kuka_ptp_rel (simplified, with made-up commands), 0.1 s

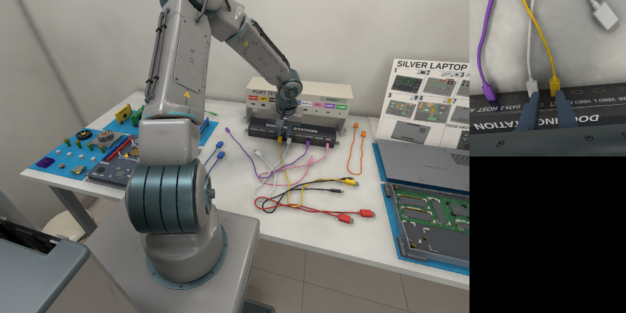R joints -18 48 -44 108 69 37 -69, 596 -127 51, 27 0 -96, 0 100 0, 21. Torso joints 594. Base. Camera -144 -176 550, 73 24 -64, 29 -96 -3

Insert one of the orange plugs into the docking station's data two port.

PTP_REL {A1 3.05, A2 -0.39, A3 0.31, A4 -0.27, A5 0.72, A6 -0.01, A7 -2.71}
GRIP(29.9)
